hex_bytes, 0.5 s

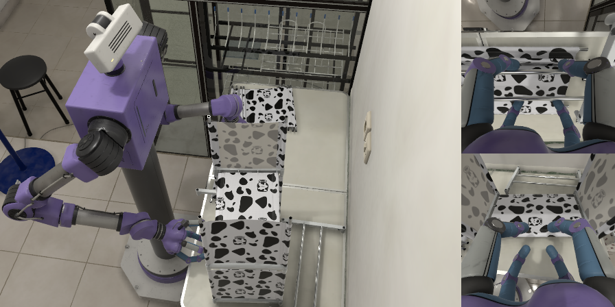R -154 1639 792, 85 53 -4, -41 60 -69, 60, tips 0 -40 179, 40 0 179, 0 40 178, -40 0 179. L -45 1673 1282, 6 100 0, -58 3 82, 112, tips 0 67 179, 65 2 179, -1 -65 179, -65 -1 179. Camera 1743, -3 80 60, 100 4 0

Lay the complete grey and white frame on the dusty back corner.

800800800800800800B158008008008008008008008008008008008007877F57D180080080080E8008008008017EE7FA80D801802800811800
